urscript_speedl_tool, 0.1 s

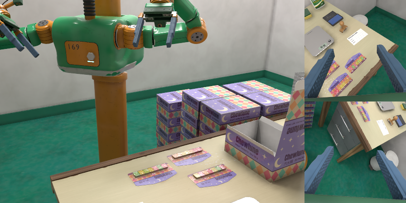R -392 213 974, 67 63 -40, -14 -43 -89, 80. L 1 160 838, -17 58 -80, -97 4 24, 80. Camera 495, 0 37 93, 100 0 0

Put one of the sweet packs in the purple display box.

speedl(in_tool([-0.063, -0.036, 0.064, 0.00, 0.00, 0.00]), a=5) # right
rq_move(0) # right
speedl(in_tool([-0.076, 0.005, 0.055, 0.00, 0.00, 0.00]), a=5) # left
rq_move(0) # left
